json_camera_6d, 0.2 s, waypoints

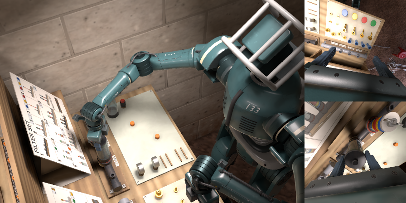R -215 168 1588, 5 62 78, 15 -78 61, 56. L 147 310 1174, 5 62 78, 48 67 -57, 110. Base. Camera 1530, -5 -62 -78
{"right": {"position": [-0.215, 0.168, 1.588], "rotation": [-0.988, -0.086, 0.131, 0.149, -0.778, 0.611], "gripper": 0.056}, "left": {"position": [0.147, 0.310, 1.174], "rotation": [0.875, -0.404, 0.266, 0.481, 0.670, -0.566], "gripper": 0.110}, "base": [0.000, 0.000, 0.000]}

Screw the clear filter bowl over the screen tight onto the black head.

{"right": {"position": [-0.217, 0.168, 1.588], "rotation": [-0.950, -0.215, 0.228, 0.310, -0.748, 0.587], "gripper": 0.052}, "left": {"position": [0.147, 0.310, 1.174], "rotation": [0.875, -0.404, 0.266, 0.481, 0.670, -0.566], "gripper": 0.110}, "base": [0.000, 0.000, 0.000]}
